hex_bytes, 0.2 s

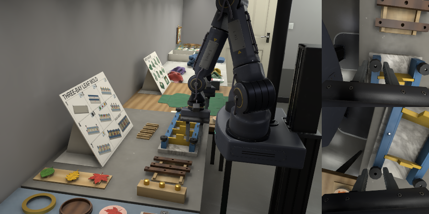R 226 498 1502, 0 100 0, -98 0 -19, 35. L 146 499 1132, -2 99 -11, -98 1 21, 36. Base. Camera 570, 1 31 95, 100 -3 0

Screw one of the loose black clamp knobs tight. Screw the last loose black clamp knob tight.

7FF7FF805800800800AD680E7FF8047FC6F7803AC5800800800
